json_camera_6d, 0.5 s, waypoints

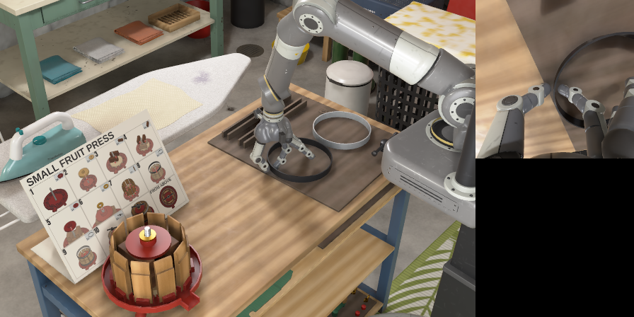R 105 18 2008, 0 80 60, 90 -27 35, 12, tips 0 -19 176, 30 124 157, 0 16 178, -30 124 157. Base. Camera 1266, 0 -79 -61
{"arm": {"position": [0.105, 0.018, 2.008], "rotation": [-0.443, -0.540, 0.715, 0.896, -0.271, 0.351], "gripper": 0.012, "thumb": [0.000, -0.019, 0.176], "index": [0.030, 0.124, 0.157], "middle": [0.000, 0.016, 0.178], "ring": [-0.030, 0.124, 0.157]}, "base": [0.000, 0.000, 0.000]}

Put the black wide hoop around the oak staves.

{"arm": {"position": [0.105, 0.019, 2.008], "rotation": [-0.443, -0.542, 0.714, 0.896, -0.270, 0.351], "gripper": 0.000, "thumb": [0.000, -0.010, 0.175], "index": [0.030, 0.124, 0.157], "middle": [0.000, 0.004, 0.177], "ring": [-0.030, 0.124, 0.157]}, "base": [0.000, 0.000, 0.000]}
